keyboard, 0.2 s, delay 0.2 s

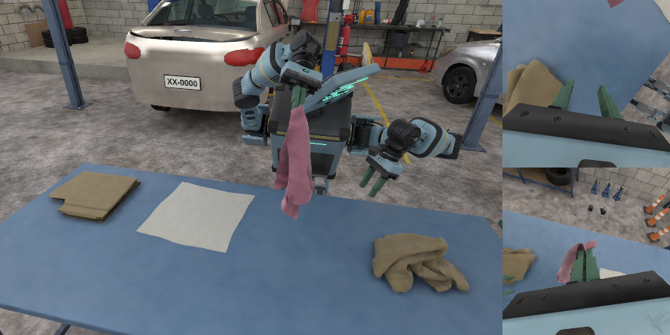R 131 283 797, -15 65 -75, -93 -34 -10, 3. L 396 565 827, -35 93 -9, -23 0 97, 45. Base. Camera 1588, 1 51 86, 100 -2 0

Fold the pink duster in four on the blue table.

R> a1 k1 e5 l6 x3 L> a1 f1 s4 e3 j2
